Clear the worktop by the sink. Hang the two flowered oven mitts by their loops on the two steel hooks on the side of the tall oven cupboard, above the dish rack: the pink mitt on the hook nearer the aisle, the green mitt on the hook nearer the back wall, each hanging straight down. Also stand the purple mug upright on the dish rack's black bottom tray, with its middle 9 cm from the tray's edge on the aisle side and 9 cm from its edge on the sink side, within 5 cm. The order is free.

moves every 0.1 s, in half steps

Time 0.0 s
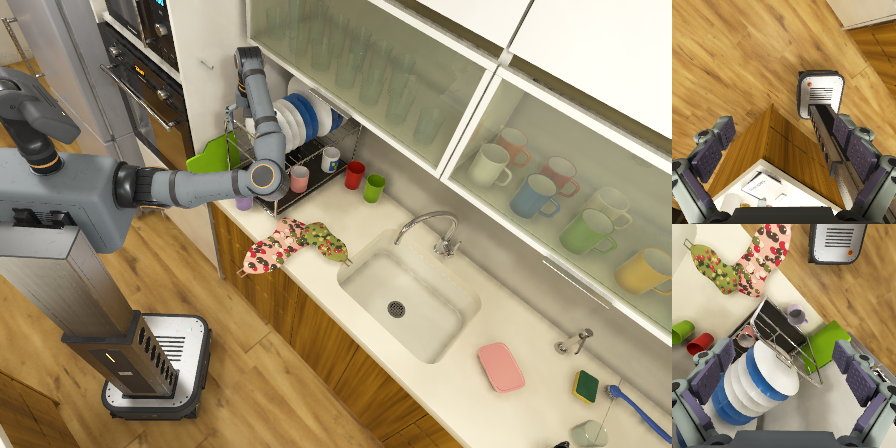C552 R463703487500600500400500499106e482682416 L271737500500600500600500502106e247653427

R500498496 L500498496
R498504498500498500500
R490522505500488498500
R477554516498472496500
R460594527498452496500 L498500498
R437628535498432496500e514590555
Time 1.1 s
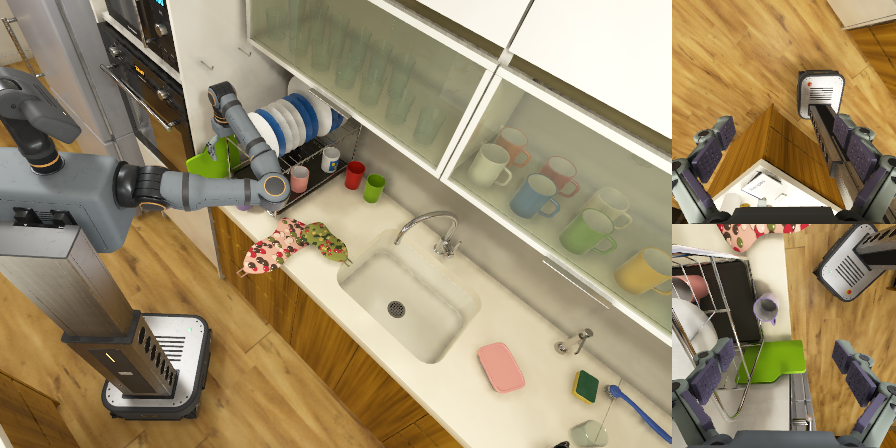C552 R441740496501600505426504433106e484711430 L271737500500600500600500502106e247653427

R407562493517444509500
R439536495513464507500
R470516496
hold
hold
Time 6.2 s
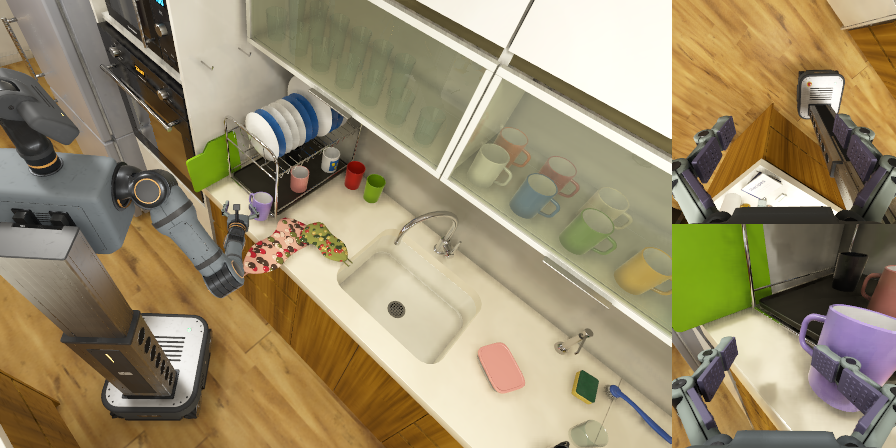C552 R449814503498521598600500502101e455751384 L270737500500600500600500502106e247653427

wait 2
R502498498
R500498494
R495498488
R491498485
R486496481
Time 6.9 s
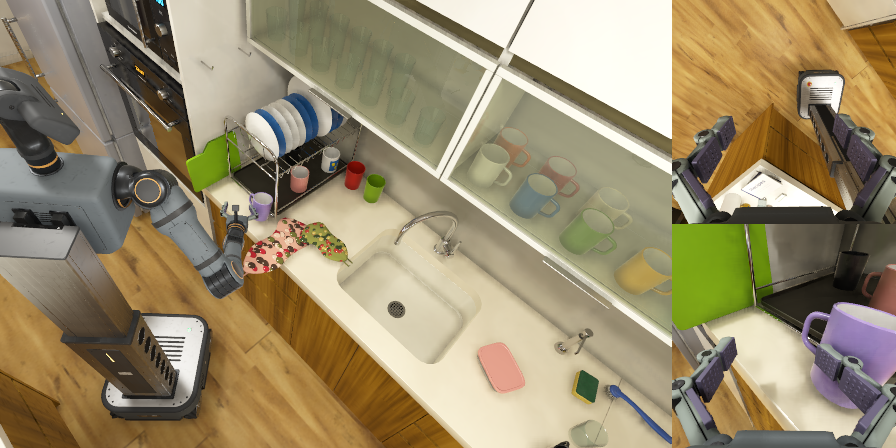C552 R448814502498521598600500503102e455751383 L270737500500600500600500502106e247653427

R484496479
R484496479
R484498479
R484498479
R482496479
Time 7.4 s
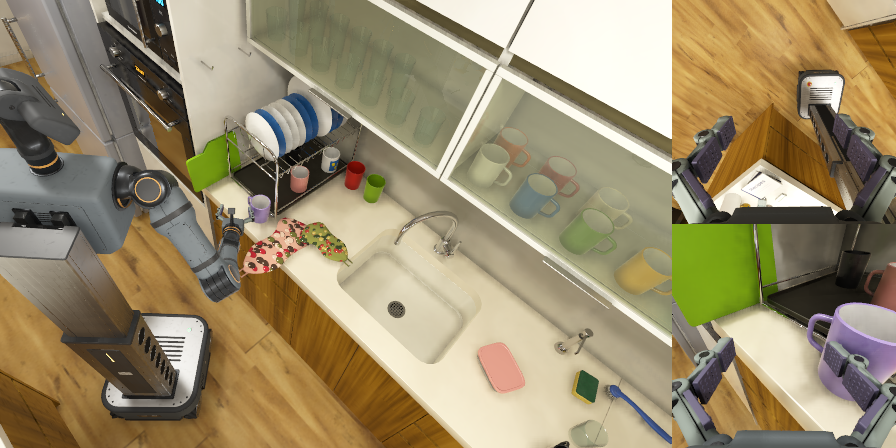C552 R444814498498521598600500502105e453750380 L270737500500600500600500502106e247653427

R482496477
R484496473500500500492
R489496465502504500500
R496496454502508500488
R516496447502516502500
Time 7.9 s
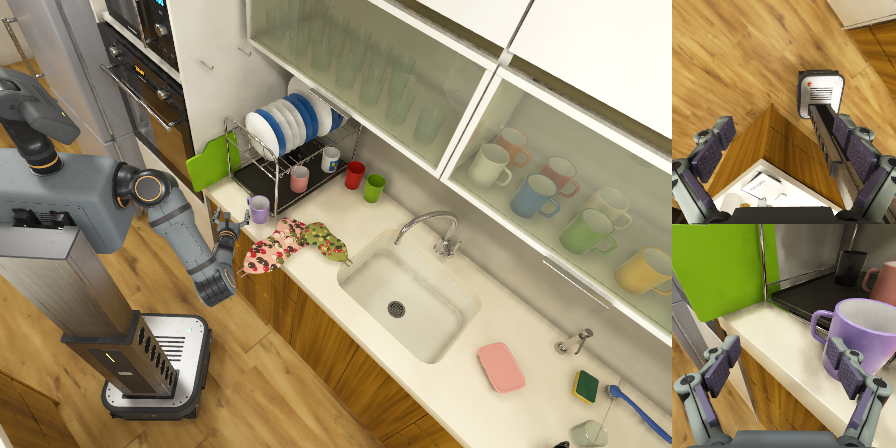C552 R442814492500521598600500500094e451749376 L270737500500600500600500502106e247653427

R540496443500520502497
R562496449500524500500
R577496458500524500500
R583498479500522500500
R580500500500520500500
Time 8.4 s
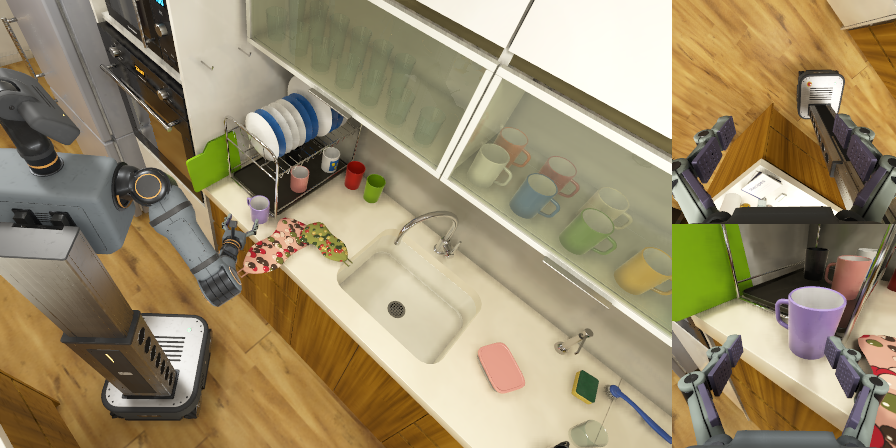C552 R454813483514521597599501485092e455742374 L270737500500600500600500502106e247653427

R565498515
R549498516502512498500
R529498512
hold
R504498500500502500500
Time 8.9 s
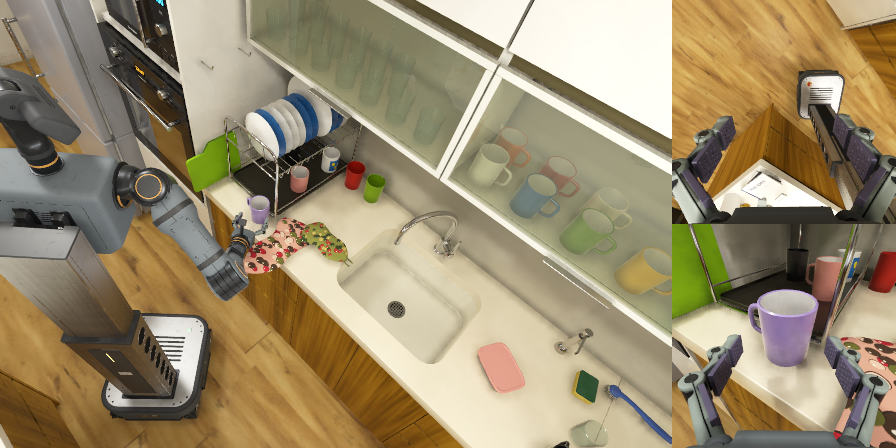C552 R462813486520521596598500479092e459741377 L271737500500600500600500501106e247653427

hold
hold
hold
R503500508500504500500
R503502518500506500495
R509506533500512500500
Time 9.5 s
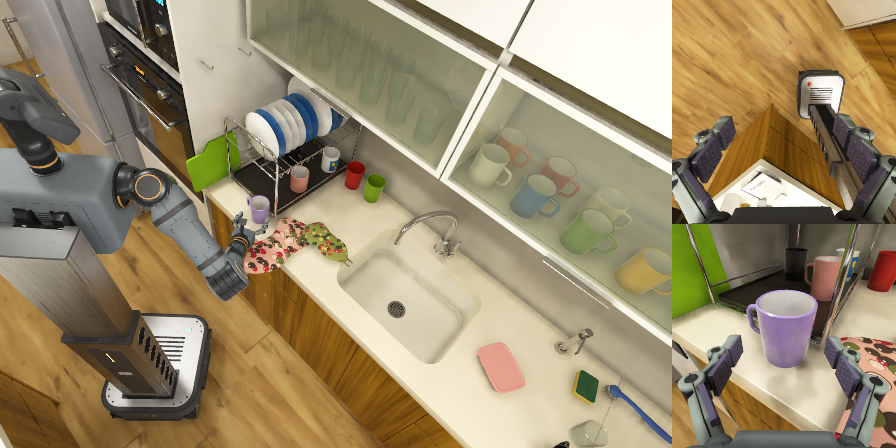C552 R463813486521521595598500478092e459742378 L271737500500600500600500502106e247653427

R509508543500514500500
R512510549500512500500
R512510549500508500500
R514512547
R513512543
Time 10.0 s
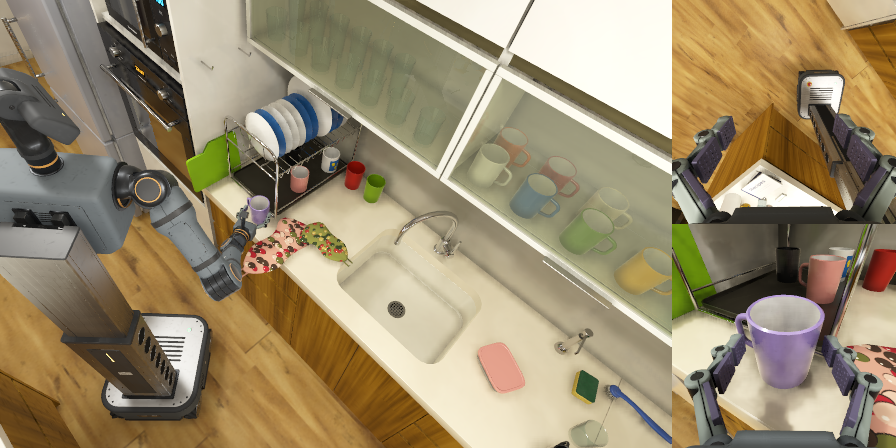C552 R465816496529521594596500471087e454751382 L270737500500600500600500502106e247653427

R511508533
R508506523
R505502512
hold
hold
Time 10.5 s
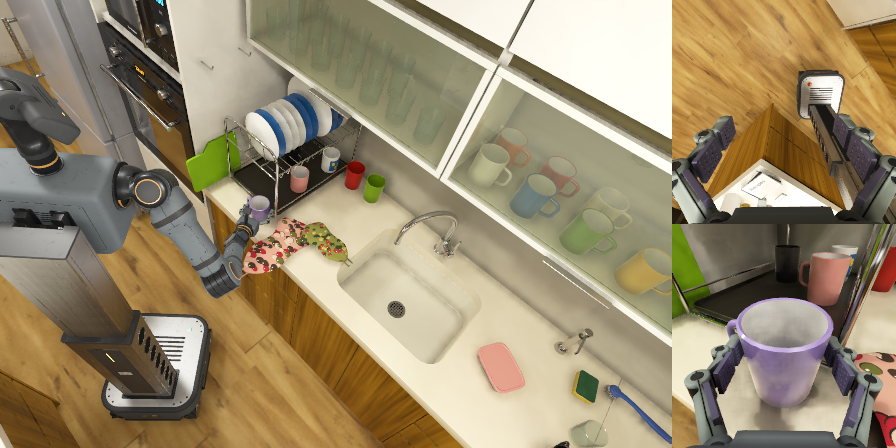C552 R467817501529521594596500471087e453754385 L270737500500600500600500502106e247653427

R500498500500500500471
hold
hold
hold
hold
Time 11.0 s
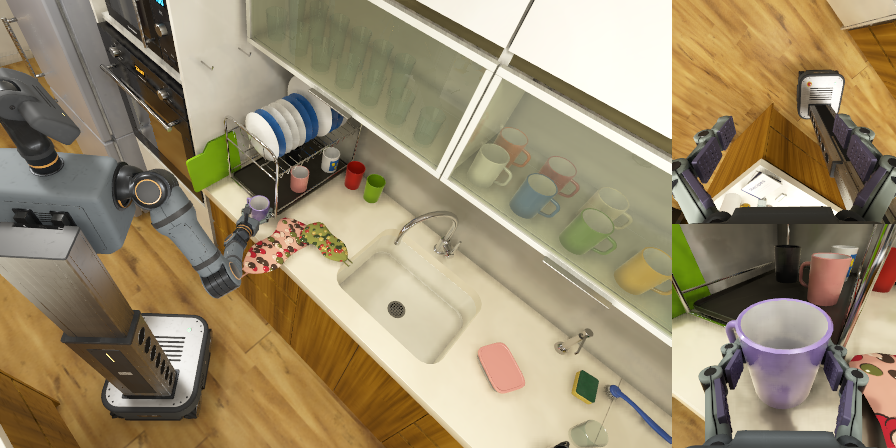C552 R467817502529521594596500471074e453754385 L270737500500600500600500502106e247653427

hold
R500498498
R500490498
R500478498
R498458500
R496442500
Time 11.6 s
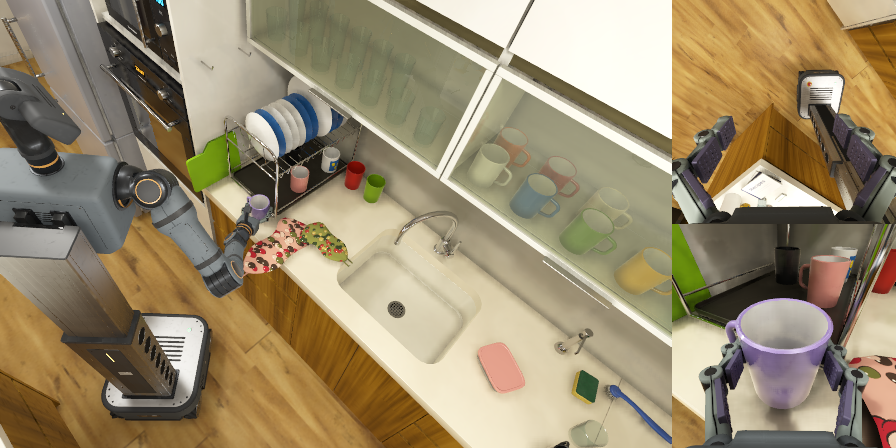C552 R467815502529521593596500471074e455752385 L271737500500600500600500502106e247653427

R494442498
R494454498
R496470498
hold
hold
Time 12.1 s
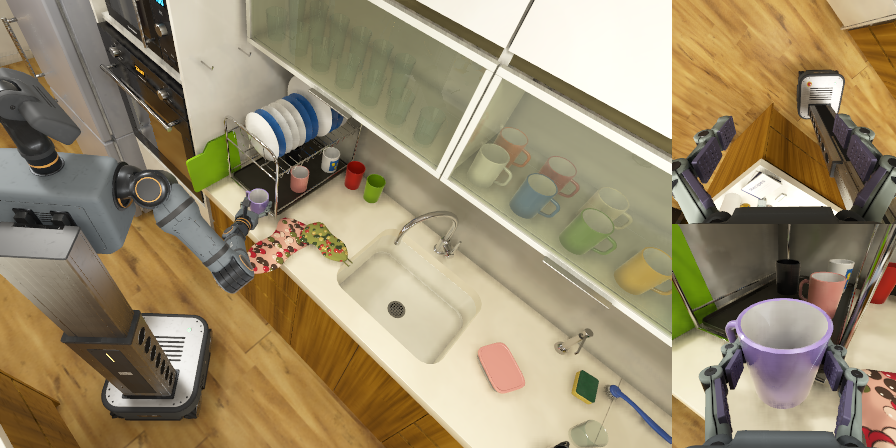C552 R466807502529521593596500471074e462745385 L271737500500600500600500502106e247653427

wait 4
R500496496
hold
hold
hold
R498496504500506500500
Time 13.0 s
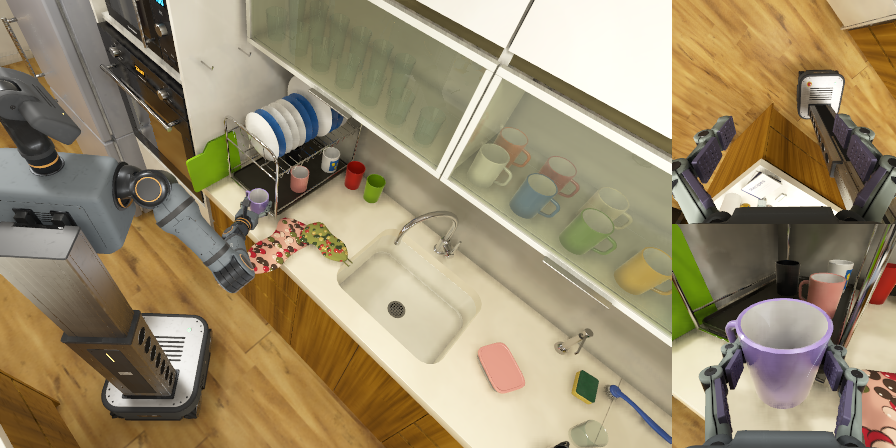C552 R466807502529521593596500471074e462745385 L271737500500600500600500502106e247653427

R499494514502512498500
R499490532502524498500
R500488548502534500500
R507488560500540500500
R515492563500542502500
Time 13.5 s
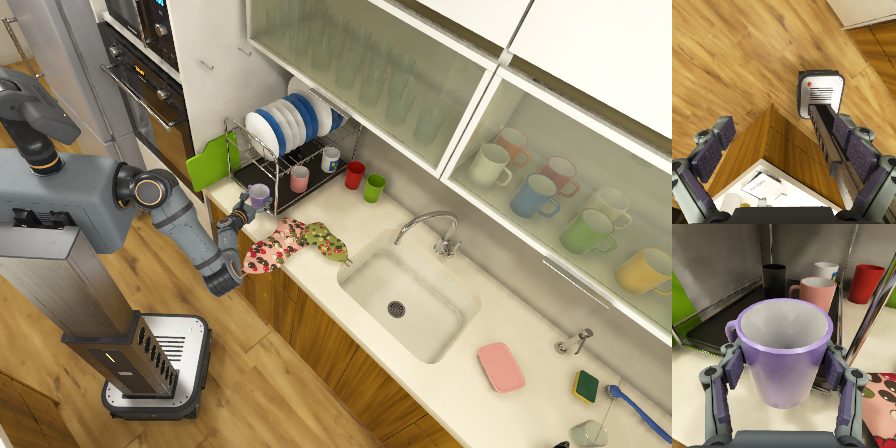C552 R467805509544520587589500455074e451757387 L271737500500600500600500502106e247653427

R529498564498540502500
R539504563498538502500
R549508560500534500500
R551512558500528500500
R553518556500518500500
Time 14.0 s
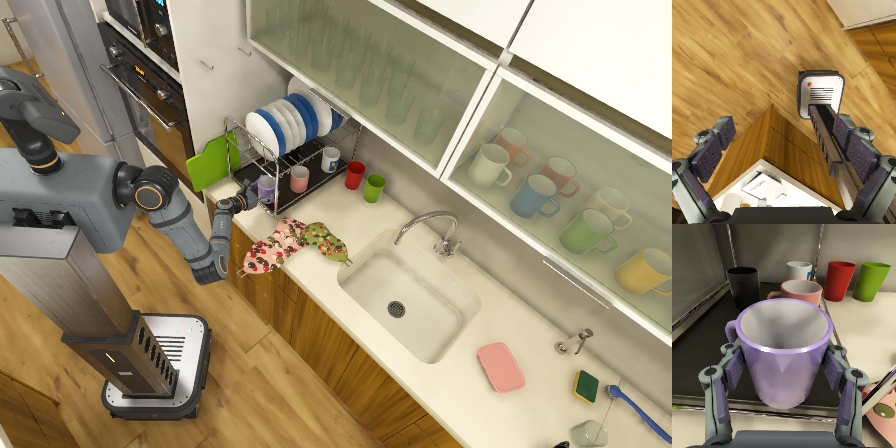C552 R475807522565520573575500434074e440770403 L271737500500600500600500502106e247653427

R552522552500510500500
R547524542
R539524531
R525520518
R513516507500500500522
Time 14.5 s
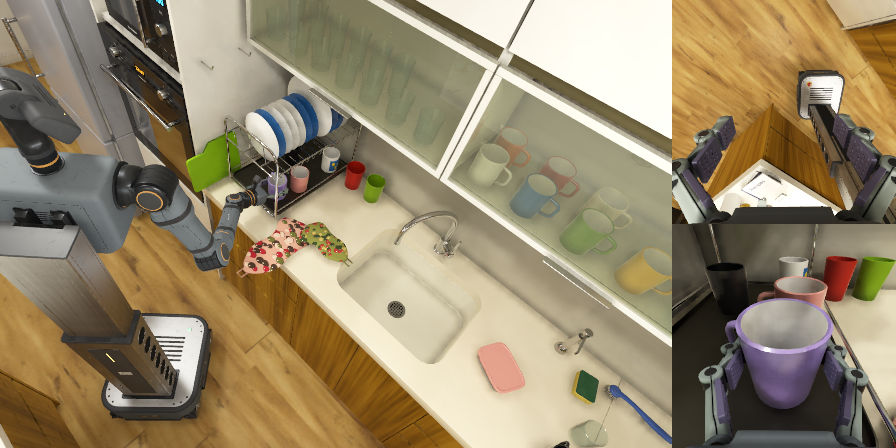C552 R484812531568520570572500430074e439772414 L271737500500600500600500502106e247653427

hold
hold
hold
hold
hold
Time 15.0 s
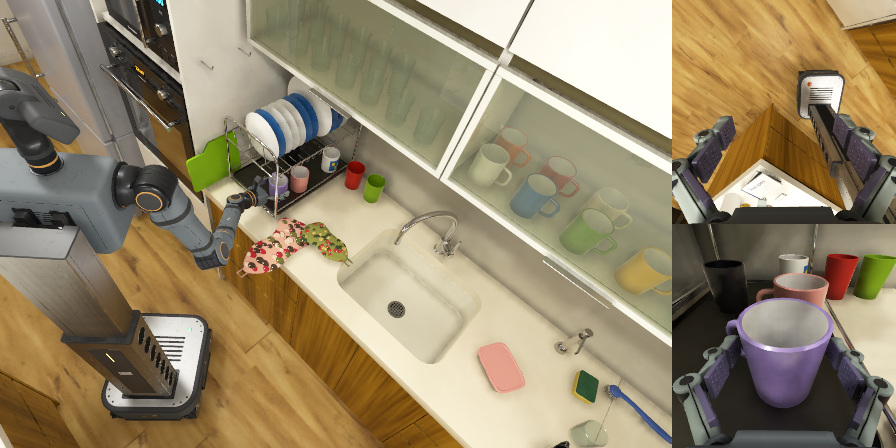C552 R484813531568520570572500430096e439772415 L270737500500600500600500502106e247653427

hold
hold
hold
R493498491
R484496481
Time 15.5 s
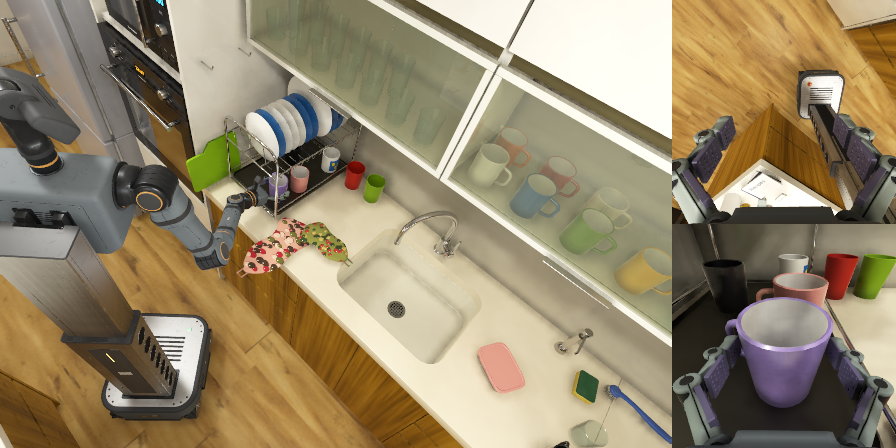C552 R484813530568521570572500430096e439772415 L270737500500600500600500502106e247653427

R467496462
R450492448
R431486433
R418478424498500502500
R413466417498502504500
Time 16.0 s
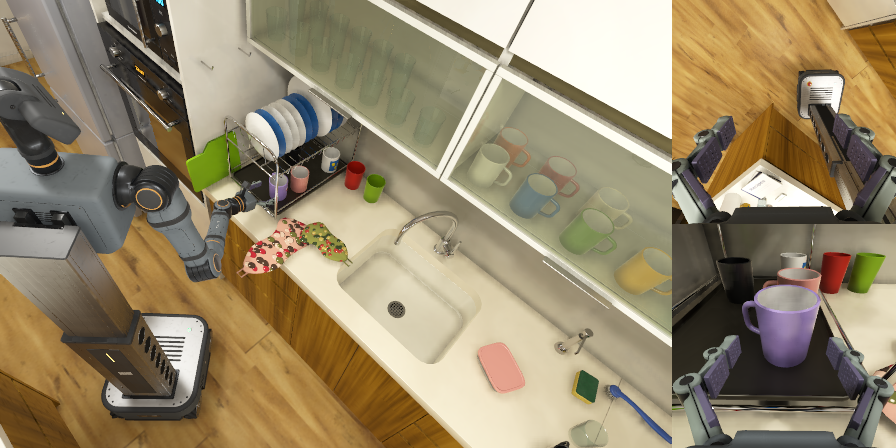C552 R471811519568522570572500430096e435772404 L271737500500600500600500502106e247653427

R417458408496506504482
R444456398496508506500
R477462389494512506460
R521478382495512508460
R555494379493514511471
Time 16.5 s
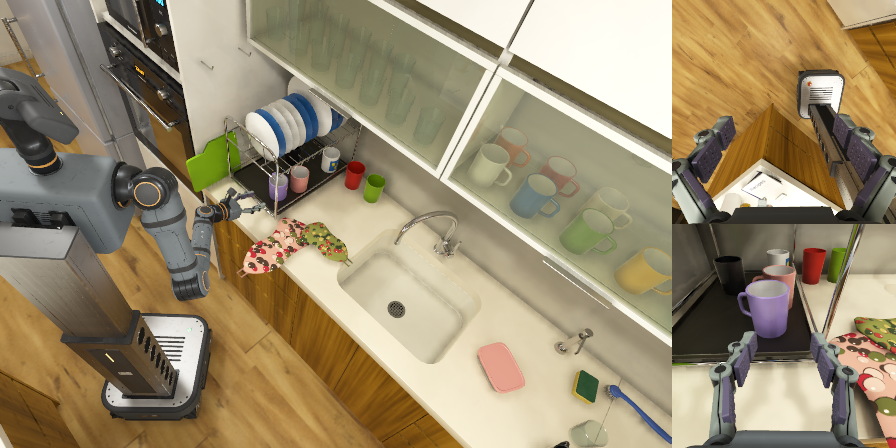C552 R464804499571528565567501426056e430767386 L270737500500600500600500502106e247653427

R579504379491518513500
R591510384491520513500
R602512394489524511500
R611514403489526509500
R622514422491530507500
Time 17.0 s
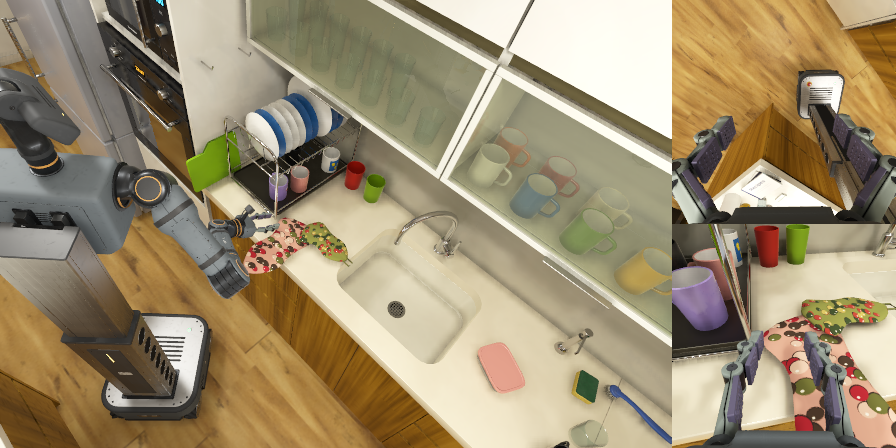C552 R482807477576538553557501418048e459745381 L271737500500600500600500502106e247653427

R632514439490532505500
R642512463494536504500
R647510482496536502500
R650510498500536500500
R651514508504536496500
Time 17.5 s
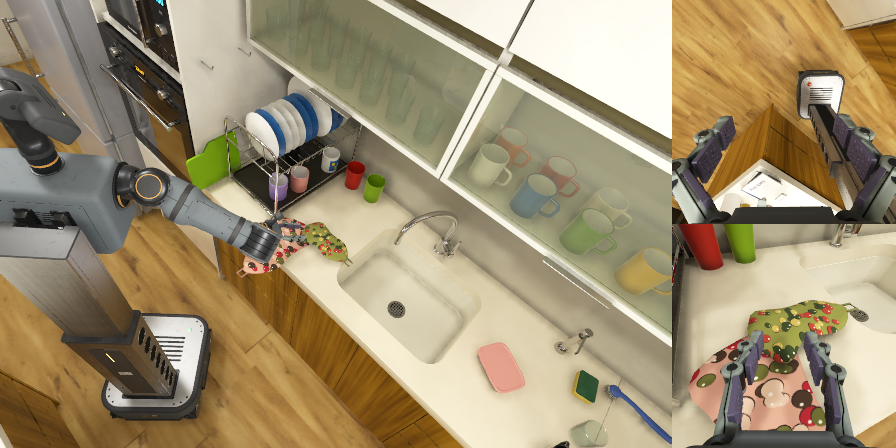C552 R510810471585542533537499407048e478726399 L271737500500600500600500502106e247653427

R645522509504534494500
R631530508504530494500
R599530504502524494500
R566526503502516496500
R534516501
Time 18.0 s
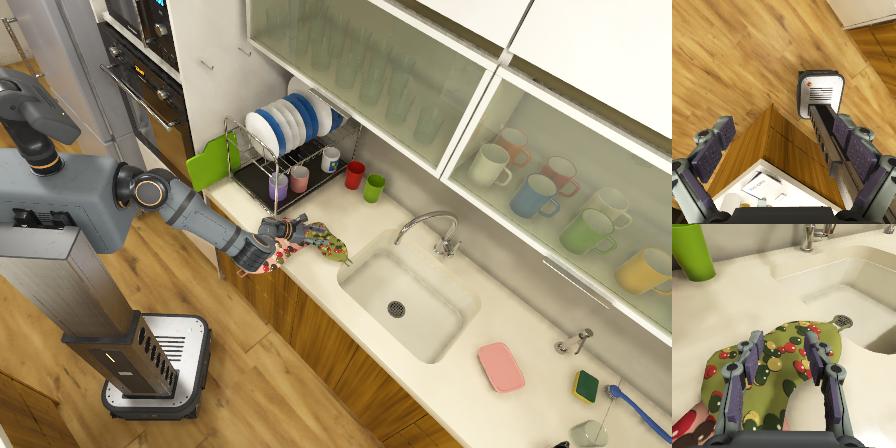C552 R532816472591538518520500402048e472741400 L271737500500600500600500502106e247653427

R516508501
hold
hold
hold
hold
R500502498
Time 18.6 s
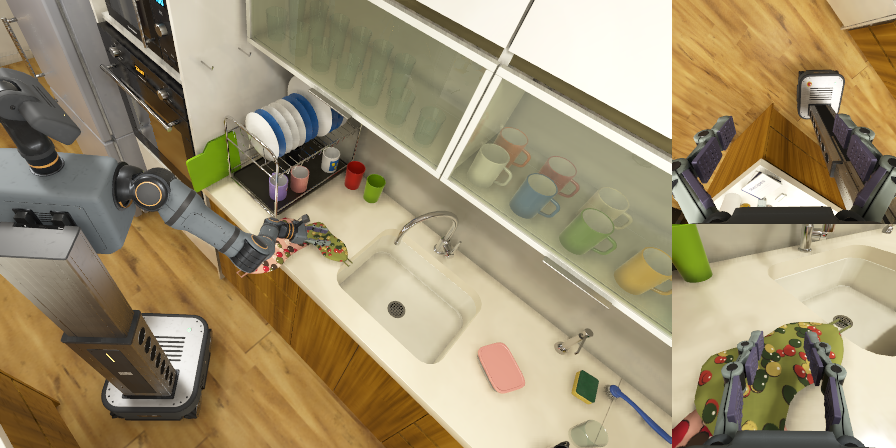C552 R534817472591537518519500402048e471743401 L271737500500600500600500502106e247653427

R498510500
R498522498
R498532498
R498534498
R498528500
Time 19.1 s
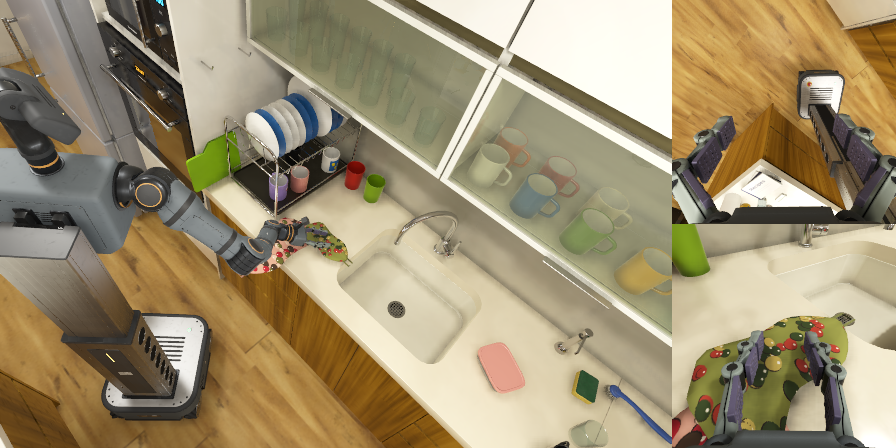C552 R534820472591537518519500402048e467748401 L271737500500600500600500502106e247653427

R498520498
R500514498
R500508498
R500504496502504506500
R497502490502510506500
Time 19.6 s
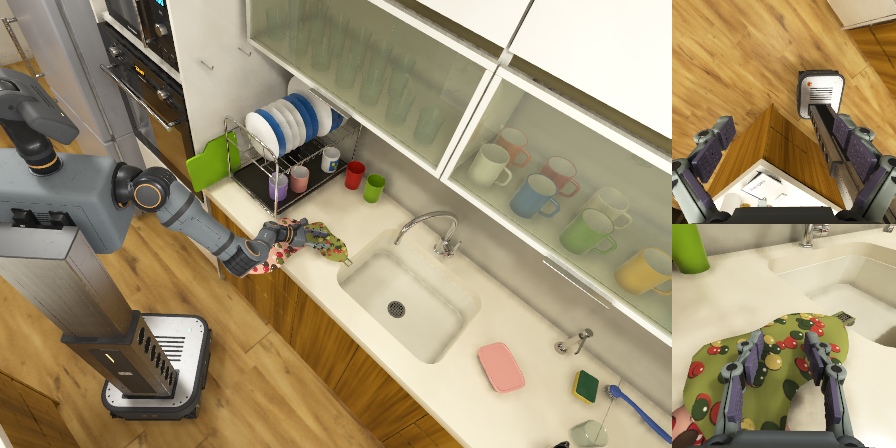C552 R533822472592536517519499402048e465751402 L270737500500600500600500502106e247653427

R495502486502516504500
R492504481500522502500
R490502479500524502500
R490502477500526502500
R492504477502528502500
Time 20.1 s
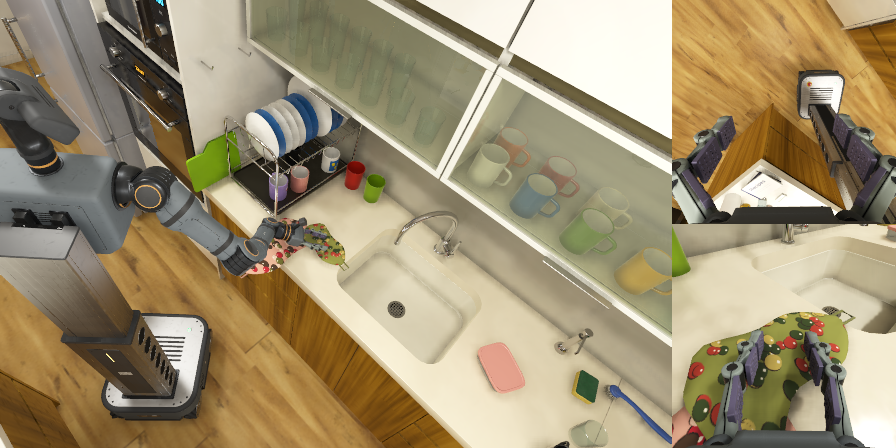C552 R532822470593537505506500400048e463753403 L270737500500600500600500502106e247653427

R492504477502530502500
R490504475502532502500
R488504471500532502500
R486504469500534502500
R485504463500536502500
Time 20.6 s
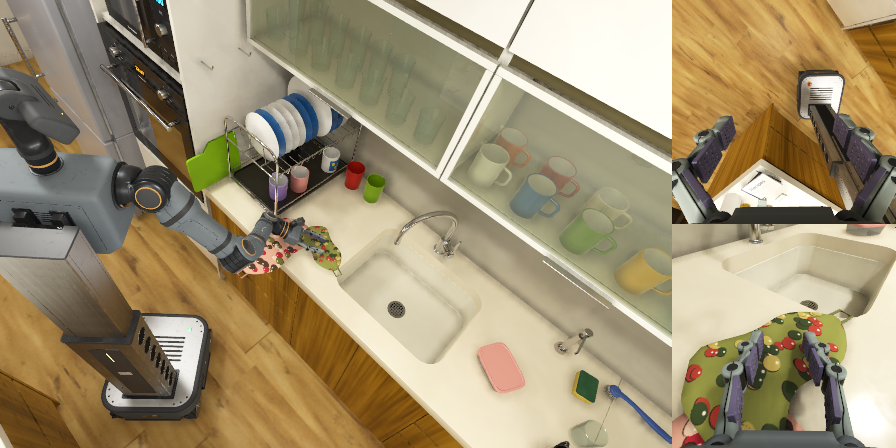C552 R529822465592537486485500401048e461757407 L270737500500600500600500502106e247653427

R486504455502536502500
R491504439500534502500
R496504420502530502500
R502504400500528502500
R505502385500526502500
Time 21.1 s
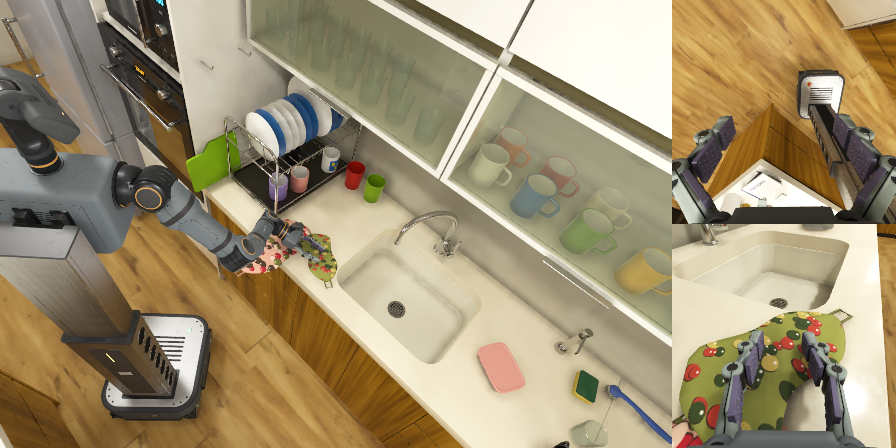C552 R527823453586537466464500407047e461756407 L270737500500600500600500502106e247653427

R505502379500524500500
R504504377500522500500
R507504381500522500500
R509502387500520502500
R510502403500518502500
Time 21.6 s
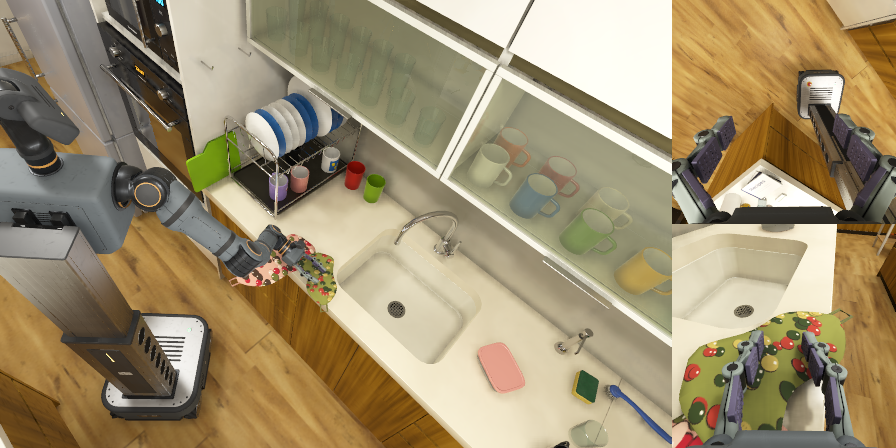C552 R528823433581537455451500413047e467747399 L270737500500600500600500502106e247653427

R510502425500514500500
R508502451
R504504472
hold
hold
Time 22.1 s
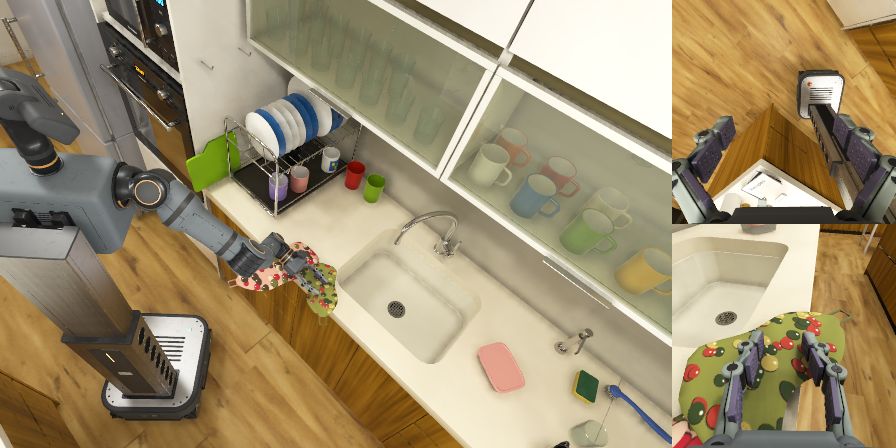C552 R529823421578537449445500416048e469743397 L270737500500600500600500502106e247653427

hold
hold
R500504496
R498504502502500502500
R497504512502498504500
R494504531502496504500
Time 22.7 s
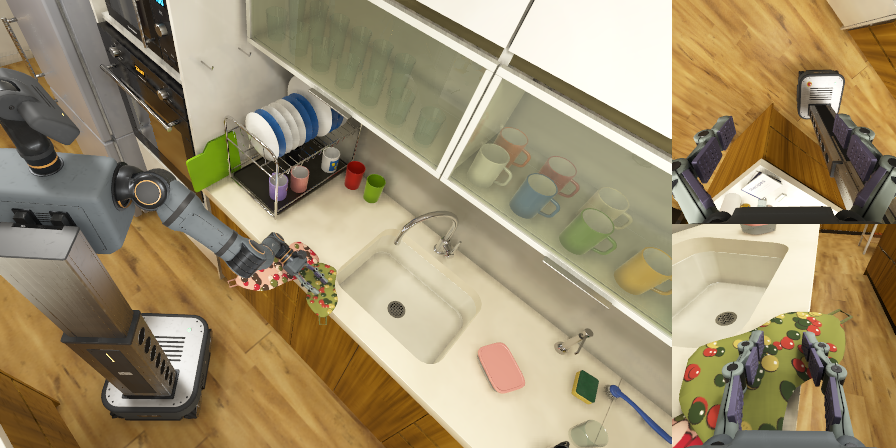C552 R529823422578537449446500416047e469743397 L270737500500600500600500501106e247653427

R492504551502492504500
R491504567502490504500
R490504577502486504500
R493504585502484504500
R495504589502484502500
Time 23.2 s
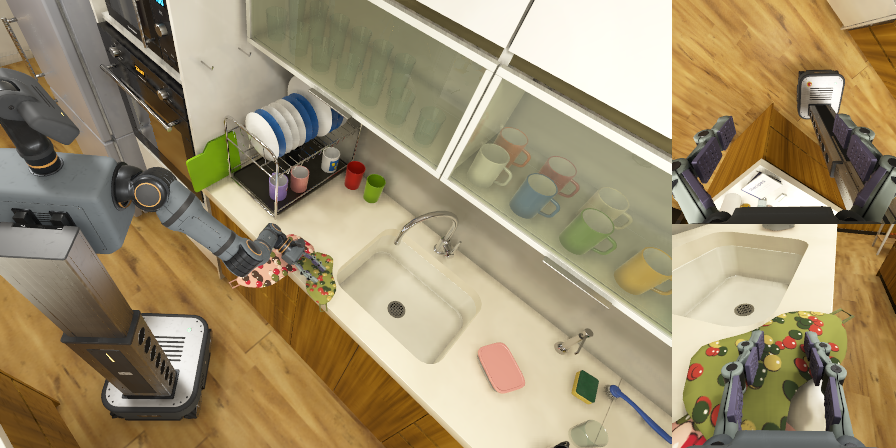C552 R528823436581538456452499412048e467748400 L270737500500600500600500502106e247653427

R497504591502484502500
R497504589502486502500
R497504585502486502500
R496504577504488502500
R495502561504490502500
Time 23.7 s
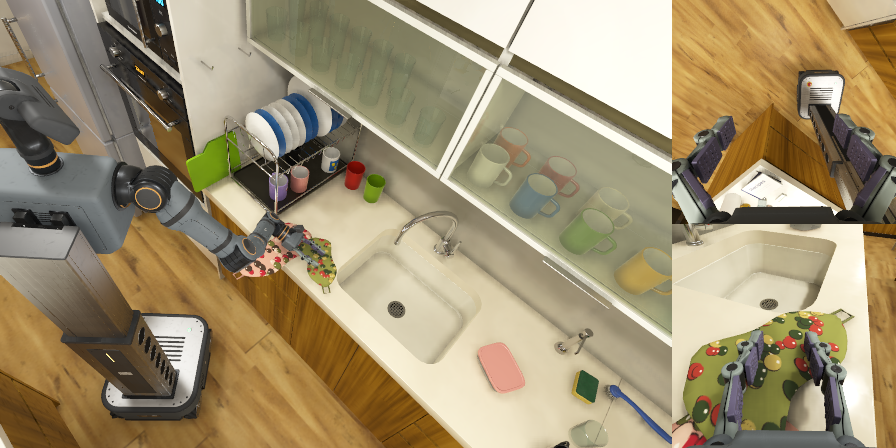C552 R527823453585537463460499408048e461756407 L270737500500600500600500502106e247653427

R495502542
R498504524502496502500
hold
R500504502
hold
hold
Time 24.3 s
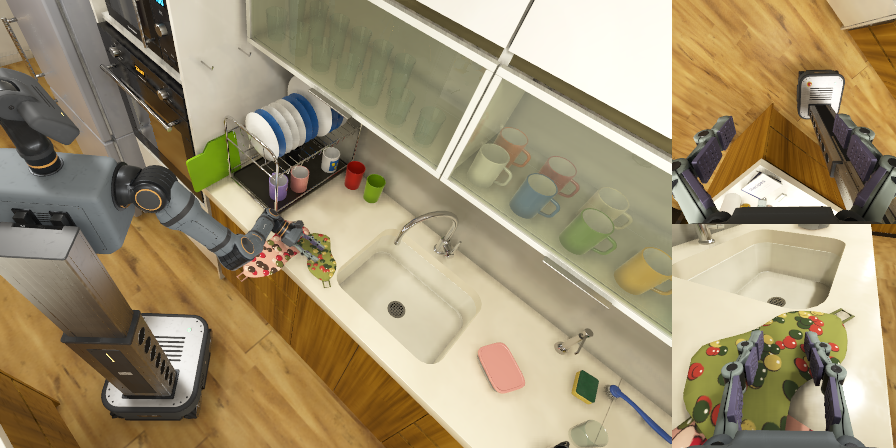C552 R527823457586538465462500407048e460758410 L270737500500600500600500502106e247653427

hold
R500500500506500500500
R500498500510502499500
R500498500514502497500
R502498498514502497500
R502500498510502497500
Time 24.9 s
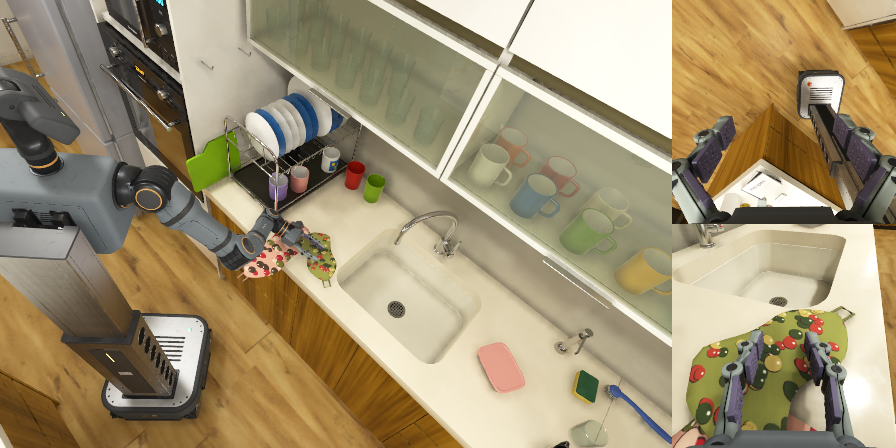C552 R527822457586538466462505408048e460758410 L270737500500600500600500502106e247653427

R502500496
R507500491
R513502481
R523500464502500500500
R530500451
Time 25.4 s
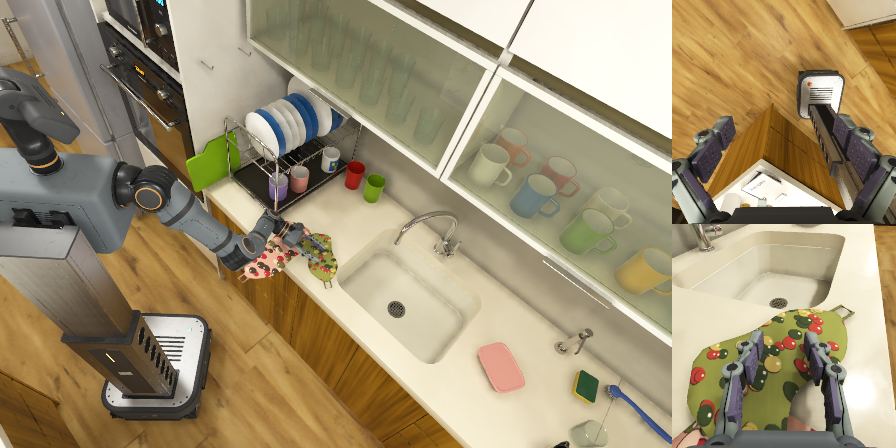C552 R528822455586538466461507408048e461756408 L270737500500600500600500502106e247653427

R535500441
R537500441
R530500449
R523500460
R514500475
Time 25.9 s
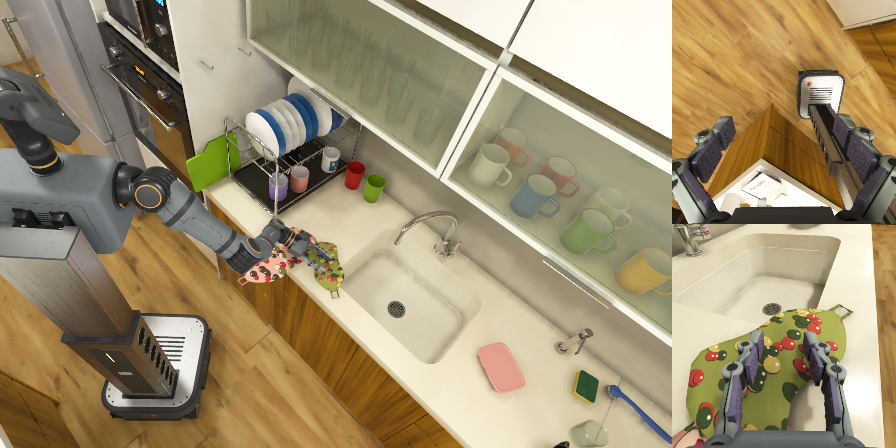C552 R534822445586538467461508408048e467749403 L270737500500600500600500502106e247653427

hold
hold
hold
hold
R500500502
R499502508498500500500
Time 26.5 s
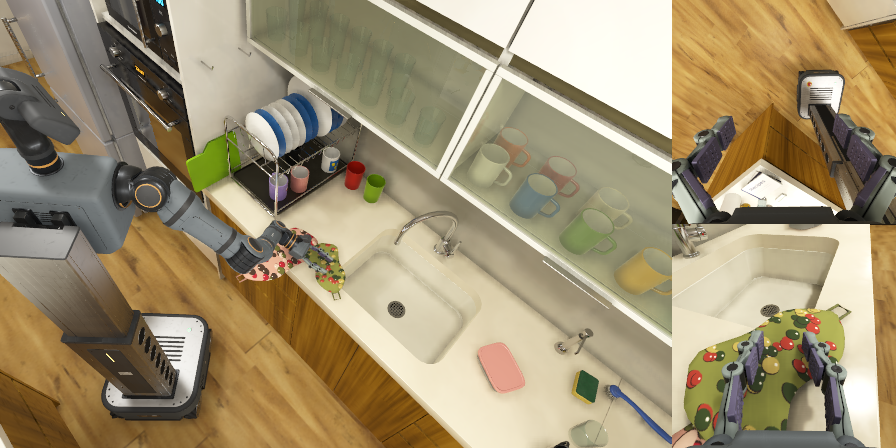C552 R535822444586538467461507408048e467749403 L270737500500600500600500502106e247653427

R494502521
R489502535494498502500
R482502548494498502500
R480502554492496505500
R482502550492496503500
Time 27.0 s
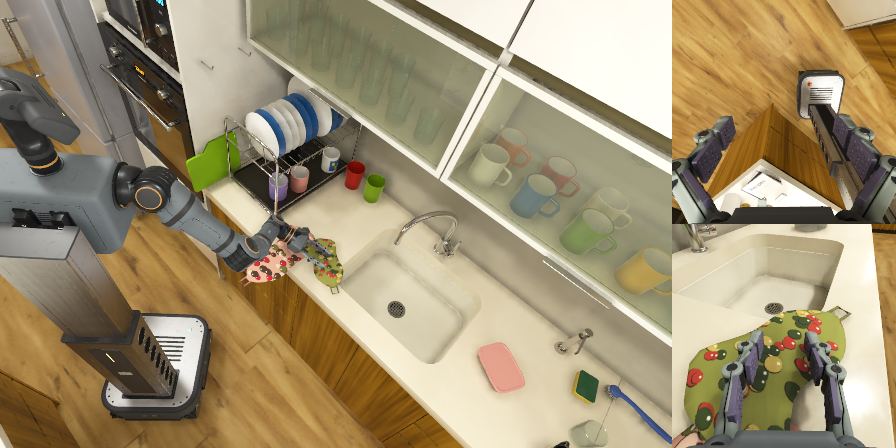C552 R533822451586537466462502408048e464754407 L270737500500600500600500502106e247653427

R485502539
R490502527
R495500514500500502500
hold
hold
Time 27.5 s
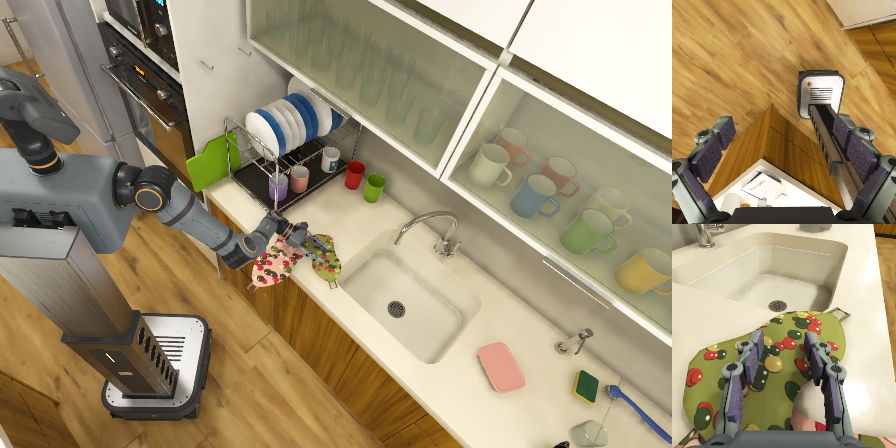C552 R531822456586537465463500407048e461757411 L270737500500600500600500502106e247653427

R500500500
hold
R500500498500498500497 L500498498
R502492496500498500508
R503484488500498502490
R512478469
R518478446
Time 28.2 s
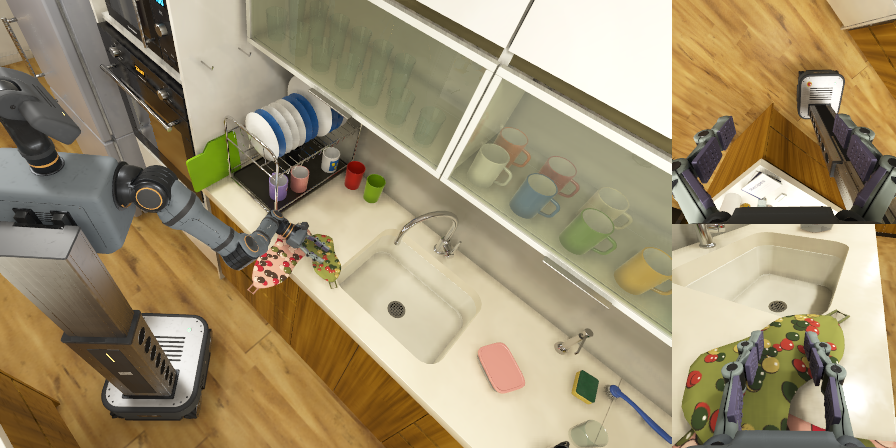C552 R532821455586538466464500407048e463754408 L271737500500600500600500502106e247653427

R522486426
R526494418
R522504424500500500467
R519510438
R511514459
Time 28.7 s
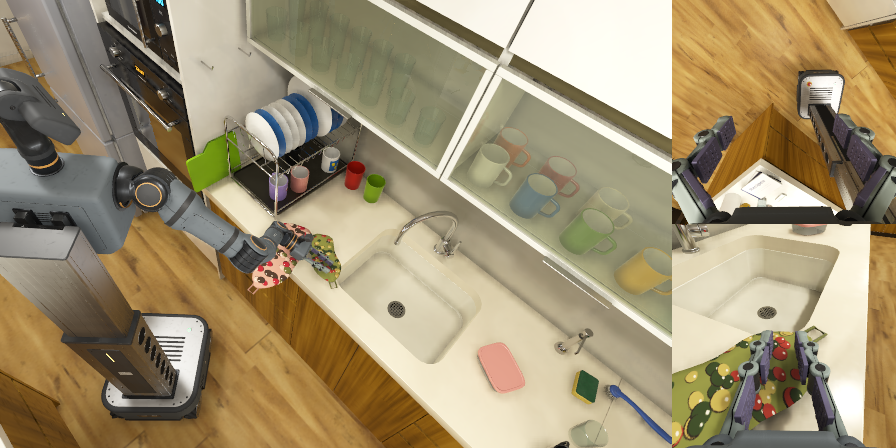C552 R536820440586538467464500407019e470744401 L271737500500600500600500502106e247653427

R506512473
R503508486
hold
R500500496
hold
hold
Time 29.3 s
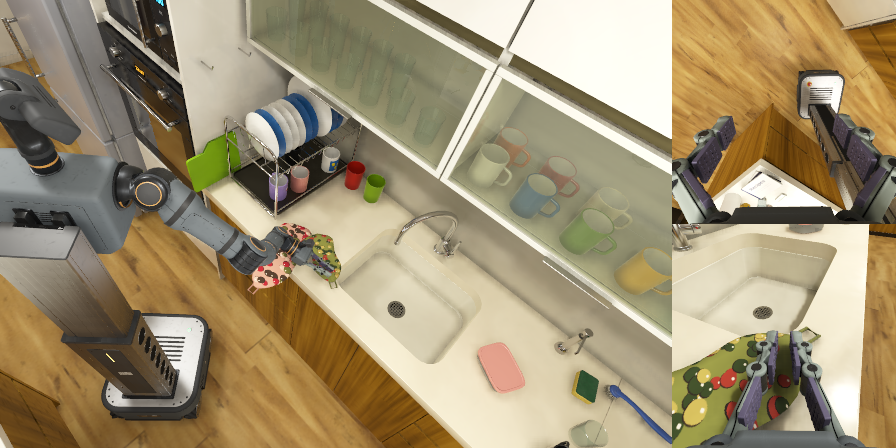C552 R537822437586538467464500407013e469744400 L271737500500600500600500502106e247653427

R498500498
R498506498
R498508498
R500508498
R502508494
R505504490
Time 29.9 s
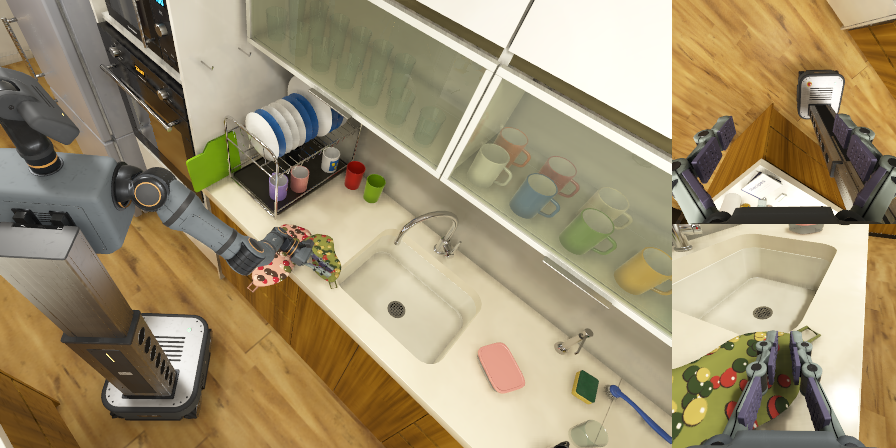C552 R537823437587537467464500407014e468746400 L270737500500600500600500502106e247653427

R512502479
R519502466
R527502456
R528502450
R528502448
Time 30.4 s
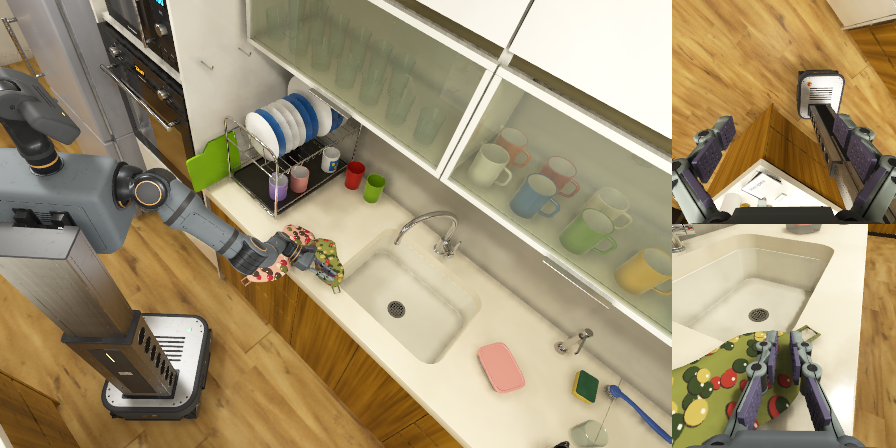C552 R540823431586538467464500407013e470742399 L271737500500600500600500502106e247653427

R528502448
R524502454
R521502462
R514502475
hold
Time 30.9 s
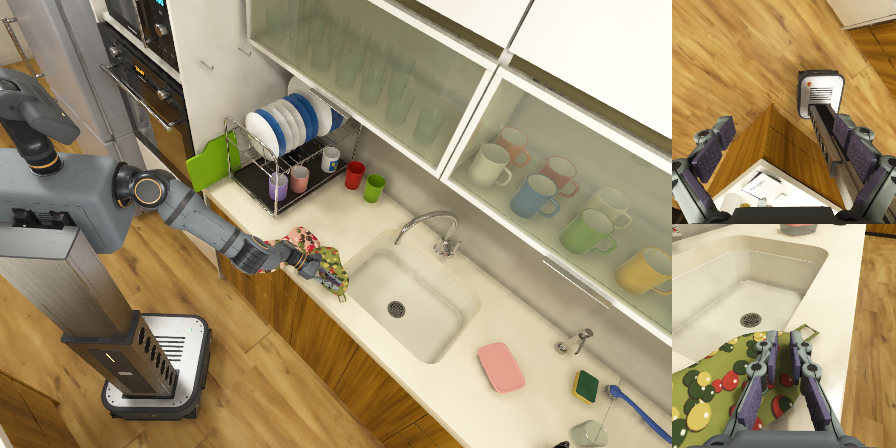C552 R545823423586538467464500407013e472738397 L270737500500600500600500502106e247653427

hold
hold
R500500494
R501502486
R500502476
